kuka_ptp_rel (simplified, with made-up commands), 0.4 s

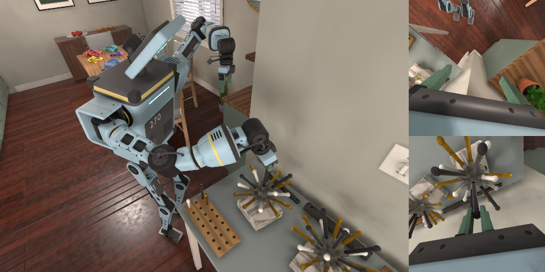R joints 94 18 -63 57 74 -86 -7, 655 -130 1123, 28 25 -93, -67 74 0, 16. L joints -12 128 40 120 126 -82 48, 341 291 1216, 0 0 -100, 0 100 0, 110. Torso joints 508. Base. Camera 678 -714 1742, -34 69 -64, 92 39 -6

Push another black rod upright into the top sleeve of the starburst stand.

R: PTP_REL {A1 -0.68, A2 0.42, A3 -1.27, A4 0.38, A5 0.48, A6 1.46, A7 0.13}
R: GRIP(0.0)
L: PTP_REL {A1 -0.05, A2 0.04, A3 0.00, A4 -0.03, A5 0.01, A6 0.03, A7 -0.01}
